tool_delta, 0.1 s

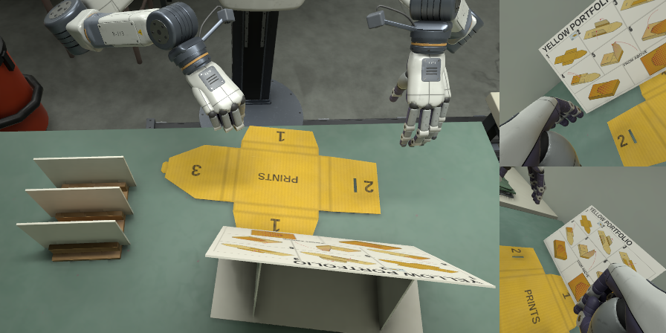R -4 653 481, 24 96 -15, 58 -26 -77, 0, tips 21 44 81, 17 48 125, 6 43 74, -10 40 67, -22 38 60. L 322 624 483, 0 100 0, -5 0 100, 95, tips 15 8 124, 21 -101 125, 4 -102 125, -13 -103 122, -28 -102 104. Camera 832, 3 86 51, 100 -3 0

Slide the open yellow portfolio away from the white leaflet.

R500510513500500500500t500500500i500500500m500500500r500500500l500500501 L509489501506501502476t500486501i500513500m500512500r500512500l500506503
